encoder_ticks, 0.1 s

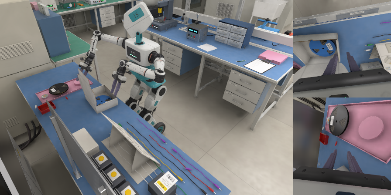R joints 112 52 -122 107 59 -43 -29, 619 -233 914, 68 13 -72, -70 -14 -70, 42. L joints 96 51 -83 118 73 -87 67, 511 199 960, 47 0 -88, 0 100 0, 38. Torso joints 294. Base. Camera 1125 1333 1909, -51 -60 -62, -76 65 0
3320,2641,664,3268,2719,1557,1720,42,3142,2623,1099,3389,2879,1058,2809,38,294,0,0,2048

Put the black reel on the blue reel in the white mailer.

3242,2596,692,3221,2540,1475,1950,42,3142,2623,1099,3388,2879,1058,2808,39,294,0,0,2048
